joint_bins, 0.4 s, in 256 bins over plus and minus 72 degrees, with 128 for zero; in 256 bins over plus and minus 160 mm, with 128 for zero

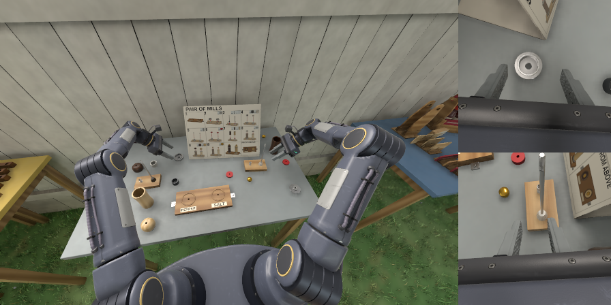R joints 30 42 4 70 20 75 63, 536 -319 111, 7 67 -74, 99 -11 0, 36. L joints 10 65 -6 38 22 77 78, 678 217 73, 7 -58 -81, -99 -13 0, 76. Torso joints 523. Base. Camera 54 -13 696, 67 -11 -73, -15 -99 0

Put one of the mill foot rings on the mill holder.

130 133 130 123 130 129 128 84 128 129 128 127 128 129 128 176 129 128 128 128
